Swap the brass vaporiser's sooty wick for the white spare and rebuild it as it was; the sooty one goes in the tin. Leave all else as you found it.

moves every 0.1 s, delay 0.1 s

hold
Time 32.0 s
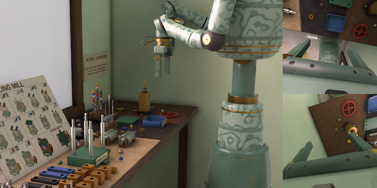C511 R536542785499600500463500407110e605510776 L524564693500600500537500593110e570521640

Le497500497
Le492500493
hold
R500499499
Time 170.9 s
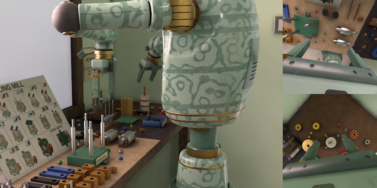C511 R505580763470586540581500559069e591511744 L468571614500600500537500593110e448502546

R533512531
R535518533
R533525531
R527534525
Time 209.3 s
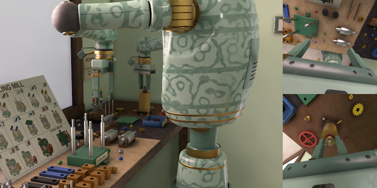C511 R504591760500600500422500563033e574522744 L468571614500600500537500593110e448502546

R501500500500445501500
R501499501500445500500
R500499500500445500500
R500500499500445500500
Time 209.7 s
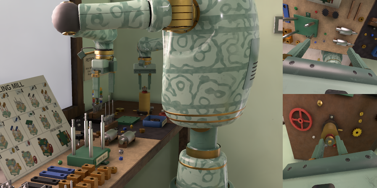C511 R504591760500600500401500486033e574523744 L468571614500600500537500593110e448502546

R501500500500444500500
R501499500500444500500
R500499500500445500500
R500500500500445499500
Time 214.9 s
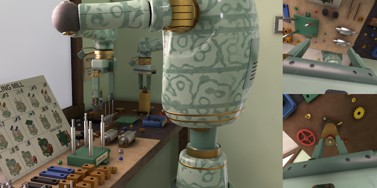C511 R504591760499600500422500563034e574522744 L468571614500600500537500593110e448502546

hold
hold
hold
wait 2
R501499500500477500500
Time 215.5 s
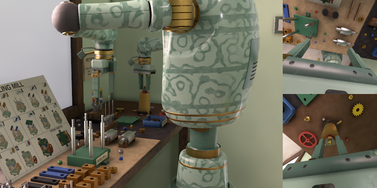C511 R504591760499600500425500566033e574522744 L468571614500600500537500593110e448502546

R501499500500454500500
R500500500500445500500
R500500500500444500500
R500500500500444500500
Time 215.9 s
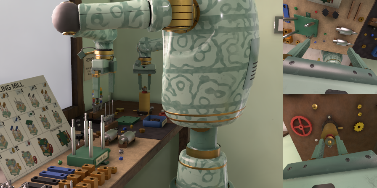C511 R504591760500600500400499507033e574523744 L468571614500600500537500593110e448502546

R500499500500445500500
R500499500500445500500
R501500499500444500500
R501500499499444500500
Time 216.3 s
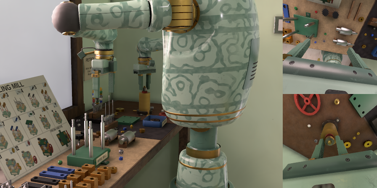C511 R504591760499600500428500431033e574524744 L468571614500600500537500593110e448502546

R500499500499445500500
R500499500500445500500
R500500500500445500500
R500500499500444500500
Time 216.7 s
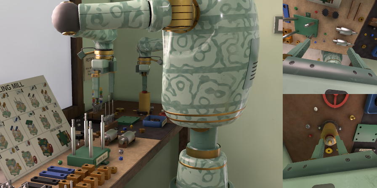C511 R504591760500600500503500400033e574525743 L468571614500600500537500593110e448502546

R500500500500444500500e500507497
R501499500500445500500
R501500500500445500500
R500500500500444500500
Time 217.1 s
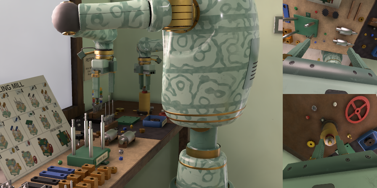C511 R504591760500600500576500435033e574527742 L468571614500600500537500593110e448502546

R500500499500444500500
R500499500500445500500
R501499500499445500500
R501500500499445500500
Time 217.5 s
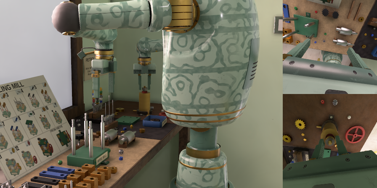C511 R504591760500600500599500513033e574528742 L468571614500600500537500593110e448502546

R500500500500444501500
R500499500500444501500
R500499500500445500500
R501500499500445500500
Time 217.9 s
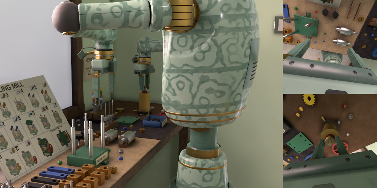C511 R504591760500600500556500583033e574529742 L468571614500600500537500593110e448502546

R501500499499448500467
R500499500499468500500
R499499500500489500500
hold
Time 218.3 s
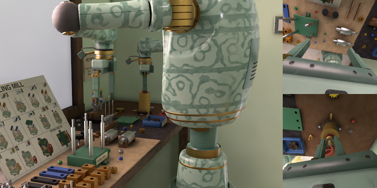C511 R504591760500600500500500600025e574529741 L469571614500600500537500593110e448502546

hold
R500499500500523500500
R500499500500547500500
R499499500501555500500
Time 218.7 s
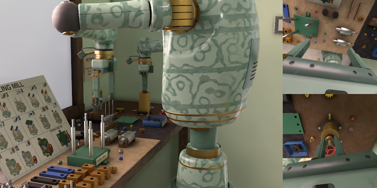C511 R504591760500600500523500597025e574529741 L468571614500600500537500593110e448502546

R499499500501556500500
R499499500501556500500e500500500
R500499500501556500500
R500499500501556500500
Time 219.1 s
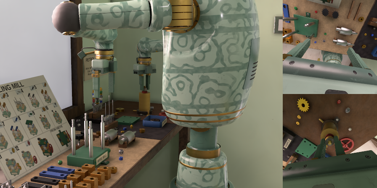C511 R504591760500600499587501549025e574528742 L469571614500600500537500593110e448502546

R500499501501556499500
R500499501501555499500
R500499501501555499500
R500499501501556499500
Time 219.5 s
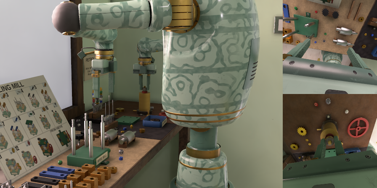C511 R504591760499600500595501468025e574527742 L468571614500600500537500593110e448502546

R500499500501556499500
R501499500501555499500
R501499500500555500500
R501499500500556500500
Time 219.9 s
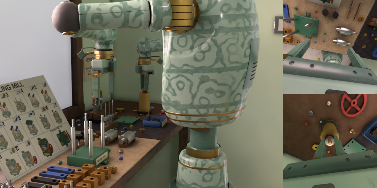C511 R504591760500600500540500408025e574526743 L468571614500600500537500593110e448502546

R501499500500556500500
R501499500500556500500
R501499500500556499500
R501499499501555499500
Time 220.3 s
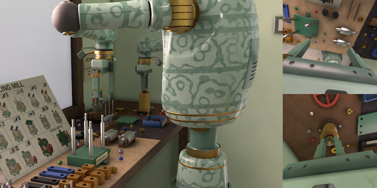C511 R504591760499600500458500409025e574524743 L468571614500600500537500593110e448502546

R501499499501555499500
R501499499501555500500
R501499499501556500500
R500499499500556499500
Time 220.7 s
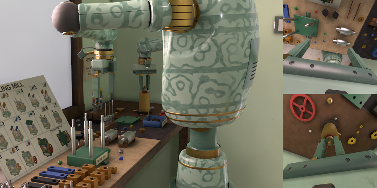C511 R504591760499600500405499470025e574523744 L468571614500600500537500593110e448502546

R500499499500555500500
R500499499500555500500
R500499499500552500510
R500499499500533500509
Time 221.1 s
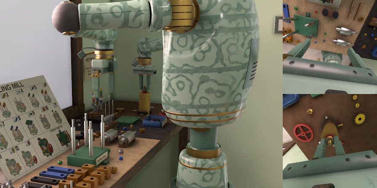C511 R504591760499600500414499550025e574522744 L468571614500600500537500593110e448502546

hold
hold
hold
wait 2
R500500500500477500500
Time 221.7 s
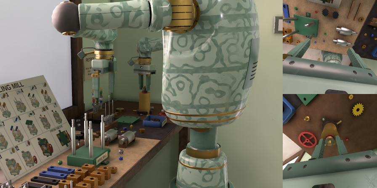C511 R504591760499600500425500566034e574522744 L468571614500600500537500593110e448502546

R500500500500454500500e500506498
R500499500500445500500
R501499499500444500500
R501499499500445500500
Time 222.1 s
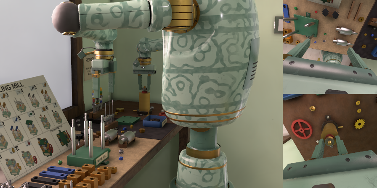C511 R504591760500600500401500517034e574524744 L468571614500600500537500593110e448502546

R500500500500445500500
R500500500500444500500
R501500500500444500500
R501500500500445500500
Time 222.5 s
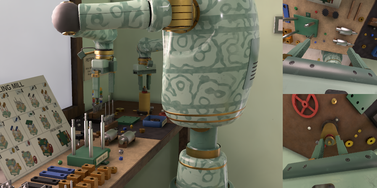C511 R504591760499600500421500438034e574524743 L468571614500600500537500593110e448502546

R500500499500445500500
R500499499500445500500
R500499500500444500500
R500499500500444500500
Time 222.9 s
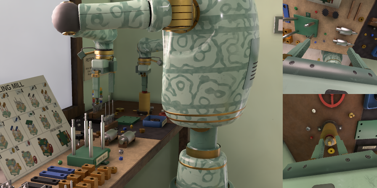C511 R504591760499600500493500400034e575525743 L468571614500600500537500593110e448502546

R500500500500445499500
R501500500500445499500
R501499500499444500500
R500499500499444500500
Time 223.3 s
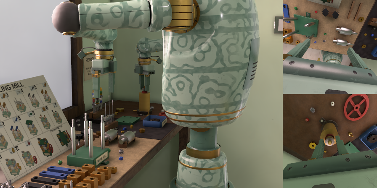C511 R504591760500600500569500428034e574526743 L468571614500600500537500593110e448502546

R500500500500445501500
R500500500500445501500
R500499500500445500500
R501500499500444500500e500506497
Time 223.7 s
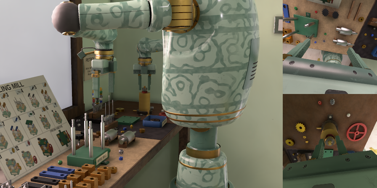C511 R504591760499600500600501503034e574527742 L468571614500600500537500593110e448502546

R501500499500444500500
R500499500500445500500
R500499500500445500500
R500500500499445500500
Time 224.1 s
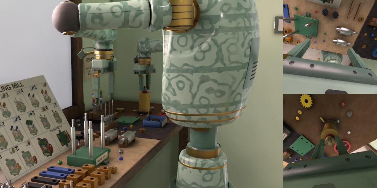C511 R504591760500600500565500576034e574529741 L468571614500600500537500593110e448502546

R500500500499448500466
R500499500500468500500
R501499500500489500500
hold
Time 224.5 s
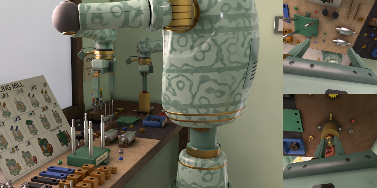C511 R504591760500600500501500600025e574530741 L468571614500600500537500593110e448502546

hold
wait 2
R501500500500521500500
R501500500500542500500
R501500500501550500500
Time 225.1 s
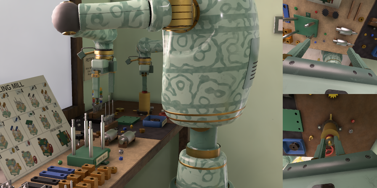C511 R504591760500600500512500599025e574529741 L468571614500600500537500593110e448502546

R500500500501551500500
R500500499501550500500
R501500499501550500500
R501500499501550500500
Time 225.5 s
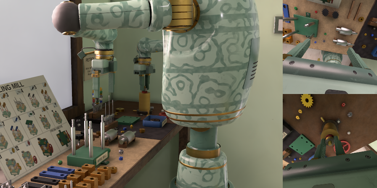C511 R504591760500600500577501564025e574528742 L468571614500600500537500593110e448502546

R501500499501550499500
R500500499500551499500
R500500499500551499500
R500500499500550499500
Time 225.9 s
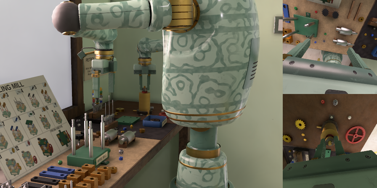C511 R504591760499600500600501493025e574527742 L469571614500600500537500593110e448502546

R500500499500550499500e499501500
R500500499500550499500
R500500499500551499500
R500500499500551500500
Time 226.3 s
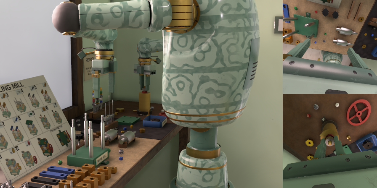C511 R504591760500600500568501427025e574526743 L469571614500600500537500593110e448502546

R500500499500550500500
R500500500500550500500
R500500500500550500500
R500500500500551500500
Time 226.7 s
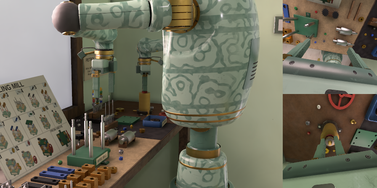C511 R504591760500600500499500400025e574525743 L468571614500600500537500593110e448502546

R500500500500549500500
R500500500500537500500
R500500500500524500500
R500499500500519500500
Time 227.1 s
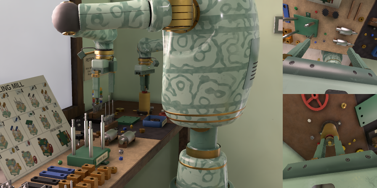C511 R504592760499600500436499423025e574524743 L468571614500600500537500593110e448502546

R500499500500518500500
R500499500501518499500
R500499500501518499500
R500499500500518500500
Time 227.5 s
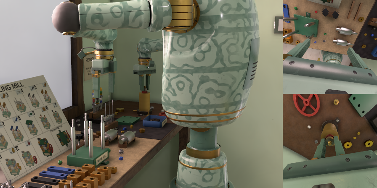C511 R504592760500600500417500444025e574524744 L468571614500600500537500593110e448502546

R500499500500518500500
R500499500500517500500
R500499500500517500500
R500499500501518500500
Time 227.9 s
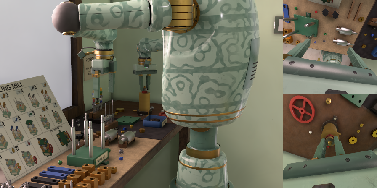C511 R504592760500600500405500468025e574524744 L468571614500600500537500593110e448502546

R500499500501518500500
R500499500500518500500
R500499500500518500500
R500499500500518500500
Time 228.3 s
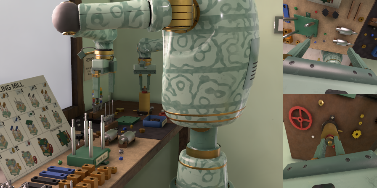C511 R504592760499600500400499495025e574523744 L468571614500600500537500593110e448502546

R500499500500518499500
R500499500500518499500
R500499500500518500500
R500499500500518500500
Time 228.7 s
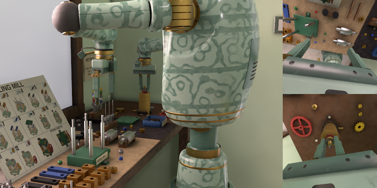C511 R504592760500600500402500522025e574523744 L468571614500600500537500593110e448502546

R500499500500517500500
R500499500500496500500
hold
hold
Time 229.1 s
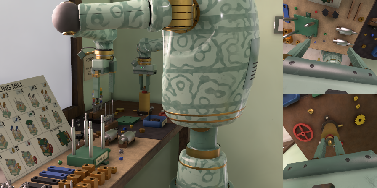C511 R504592760500600500406500535024e574523744 L468571614500600500537500593110e448502546

hold
hold
R500499500500505500500
R500499500500509500500
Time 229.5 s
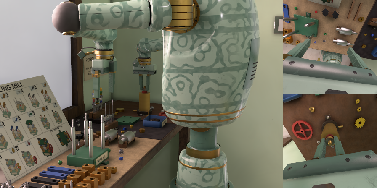C511 R504592760500600500405500532024e574523744 L468571614500600500537500593110e448502546

R500499500500511500500
R500499500500511500500
R500499499500508500500
R500499499500504500514
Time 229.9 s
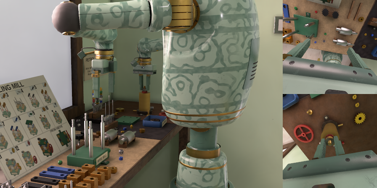C511 R504592760500600500411500545024e574523744 L468571614500600500537500593110e448502546

hold
hold
hold
hold
hold
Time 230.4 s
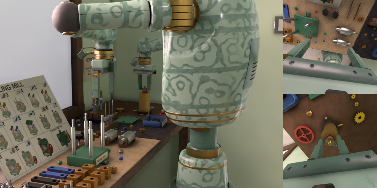C511 R504591760500600500412500547038e574522744 L468571614500600500537500593110e448502546

hold
R500493500
R500485500500500500492
R501477499
R501476496
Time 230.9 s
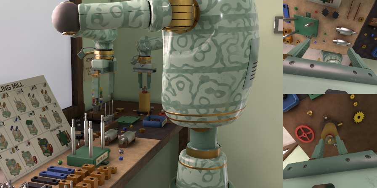C511 R504588760500600500412500547030e574521744 L468571614500600500537500593110e448502546

R502485491500499500500
R503499484500498500500
R505512474500497500500
R506521465500496500500
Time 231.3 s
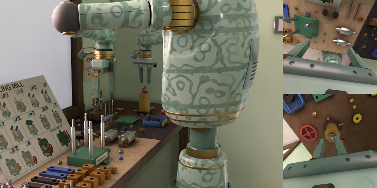C511 R505582756499600500411499545030e576518745 L468571614500600500537500593110e448502546

R507526461500495500500
R507529461500496500500
R506534468500497500500
R504536477500497500500
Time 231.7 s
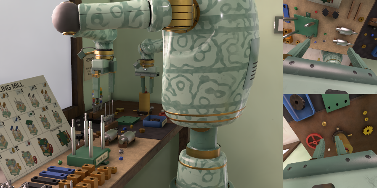C511 R508594740500600500408500540030e578521744 L468571614500600500537500593110e448502546

R502529487
R501519495
R501510500
hold
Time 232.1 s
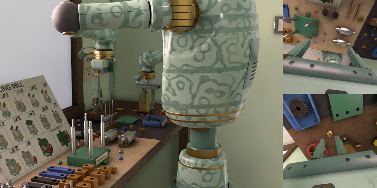C511 R509606734500600501407500537030e577528742 L468571614500600500537500593110e448502546

R500499500
hold
R500500500
R500504500
R500509499
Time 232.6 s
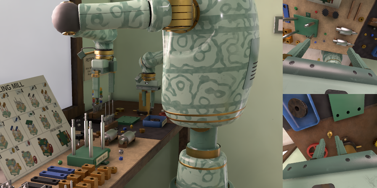C511 R509607734500600500407500537030e577528741 L468571614500600500537500593110e448502546

R500515499
R501520499
R501517499
R500511500
